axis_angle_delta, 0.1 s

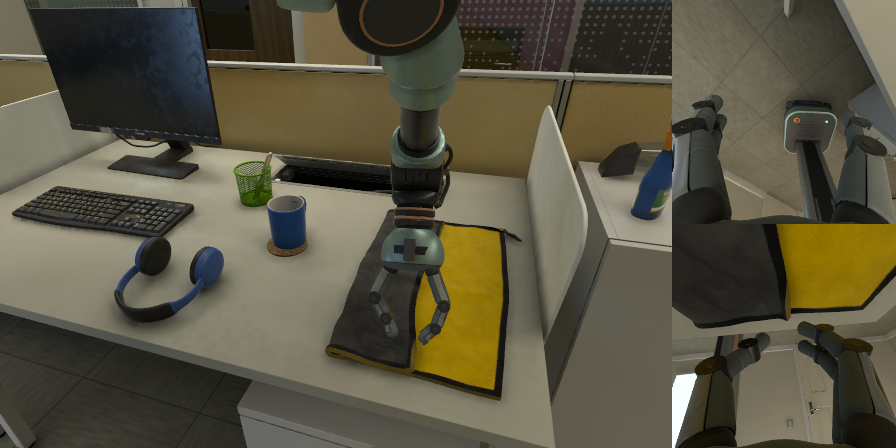R 42 -613 818, -44 31 -84, -67 -74 8, 30, tips 0 -24 145, 12 23 146, -12 23 146. L 545 237 892, 0 0 -100, 0 -100 0, 126, tips 0 75 145, 12 -74 147, -12 -74 147. Camera -318 -329 1272, 77 -37 -52, -45 -89 -3

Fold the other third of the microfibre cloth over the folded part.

right position: -2.8 -2.8 1.2; rotation: -0.35 0.27 -0.90 1.1; thumb: 0.0 0.0 0.0; index: 0.0 0.1 0.1; middle: 0.0 0.0 0.0
left position: 0.0 0.0 0.0; rotation: -0.67 -0.74 0.04 0.1
